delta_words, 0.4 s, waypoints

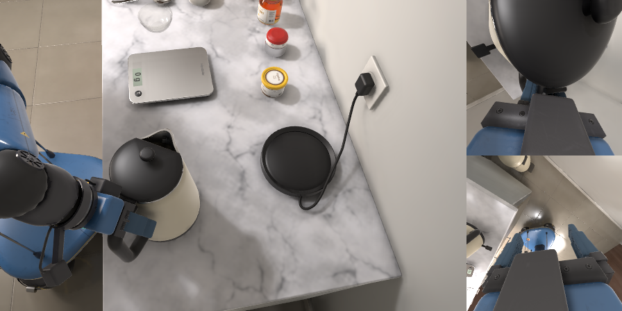R -304 502 -125, 0 100 0, -57 0 -82, 94. L -138 554 140, 45 90 2, 86 -42 -30, 29. Camera 1645, 3 90 44, 100 -3 0

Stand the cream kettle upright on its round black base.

R left 2 tipaway 0 L left 2 up 10 near 1 tipaway 1 tipright 1 close 15
